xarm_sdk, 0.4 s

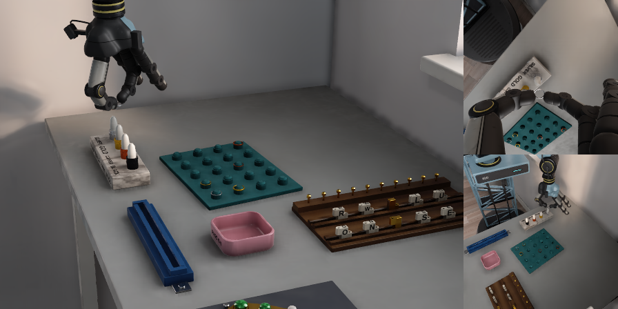R 459 234 881, 3 3 -100, 63 78 4, 13, tips 0 -22 158, 30 118 163, 0 15 160, -30 115 165. Base. Camera 376 -1213 1390, 19 90 -40, 98 -21 0
arm.set_servo_cartesian([459.1, 233.5, 880.9, 177.5, 0.6, 140.9])
arm.set_gripper_position(72)
arm.move_thumb(0.0, -21.5, 158.4)
arm.move_index(30.3, 117.8, 162.7)
arm.move_middle(0.0, 14.8, 160.0)
arm.move_ring(-30.3, 115.0, 165.1)
base.move(0.0, 0.0, 0.0)

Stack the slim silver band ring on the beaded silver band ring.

arm.set_servo_cartesian([451.8, 236.3, 866.8, 177.8, 0.2, 140.9])
arm.set_gripper_position(53)
arm.move_thumb(0.0, -19.3, 157.2)
arm.move_index(30.3, 117.7, 162.8)
arm.move_middle(0.0, 12.4, 159.1)
arm.move_ring(-30.3, 120.3, 160.1)
